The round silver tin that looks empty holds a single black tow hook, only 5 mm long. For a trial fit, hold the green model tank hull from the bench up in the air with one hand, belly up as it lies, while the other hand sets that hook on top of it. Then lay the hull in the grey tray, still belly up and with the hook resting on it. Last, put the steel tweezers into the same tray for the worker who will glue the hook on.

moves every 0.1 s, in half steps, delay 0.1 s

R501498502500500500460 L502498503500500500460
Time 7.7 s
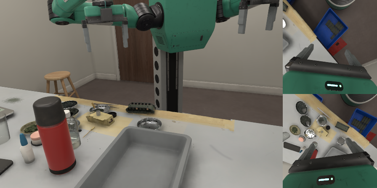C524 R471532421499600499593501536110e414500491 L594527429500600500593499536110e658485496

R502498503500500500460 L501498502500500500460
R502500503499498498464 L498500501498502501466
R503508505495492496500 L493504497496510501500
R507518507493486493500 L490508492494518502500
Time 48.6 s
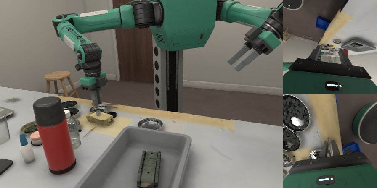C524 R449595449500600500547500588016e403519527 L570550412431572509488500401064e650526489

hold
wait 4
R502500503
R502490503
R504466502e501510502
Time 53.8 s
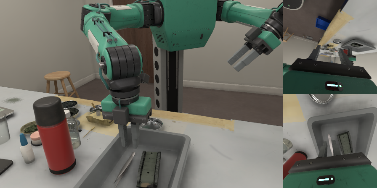C524 R489582360500600500595499469019e459510448 L570550412431572509488500401064e650526489

R507424522
R507440522
R506460516
R503478508
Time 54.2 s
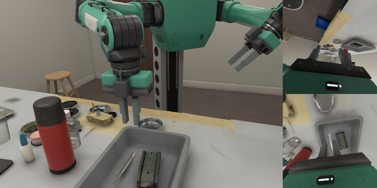C524 R490568364500600500595500469019e455503450 L570550412431572509488500401064e650526489

hold
R502496503
hold
hold
hold
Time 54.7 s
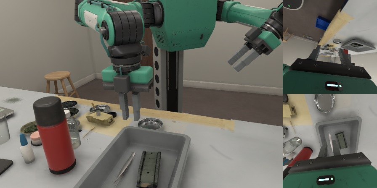C524 R490566364500600500595500469019e454502451 L570550412431572509488501401064e650526489

hold
hold
hold
hold
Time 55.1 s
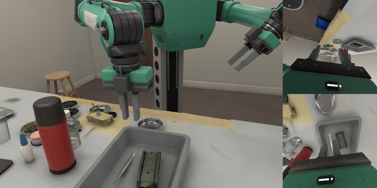C524 R490566364500600500595500469019e454502451 L570550412431572509488500401064e650526489

hold
hold
hold
hold
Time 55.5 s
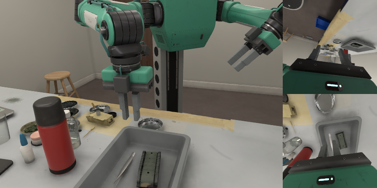C524 R490566364500600500595500469019e454502451 L570550412431572509488500401064e650526489

done
